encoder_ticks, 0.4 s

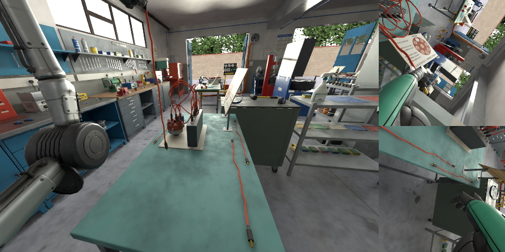R joints 93 67 -29 110 78 -114 -31, 458 -380 1149, 22 -56 -80, 67 68 -30, 96, tips 15 -36 106, 21 130 107, 4 130 108, -13 131 104, -30 124 85. L joints 103 14 5 88 38 -86 157, 581 246 1499, 59 -47 66, -72 5 69, 96, tips 15 36 106, 21 -130 107, 7 -130 108, -16 -131 105, -31 -125 83. Torso joints 171. Base. Head 12 12. Camera 194 19 1247, 89 20 -41, 20 -98 -5
3107,2809,1723,3296,2936,752,1695,96,15,-36,106,21,130,107,4,130,108,-13,131,104,-30,124,85,3222,2203,2104,3052,2480,1072,3833,96,15,36,106,21,-130,107,7,-130,108,-16,-131,105,-31,-125,83,171,0,0,2048,2184,2185

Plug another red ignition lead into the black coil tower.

3107,2810,1723,3296,2936,752,1695,96,15,-37,106,21,129,107,4,130,108,-13,131,104,-31,125,83,3222,2203,2104,3053,2480,1072,3833,96,14,36,107,22,-130,107,-16,-127,107,8,-126,103,-32,-124,84,171,0,0,2048,2184,2185
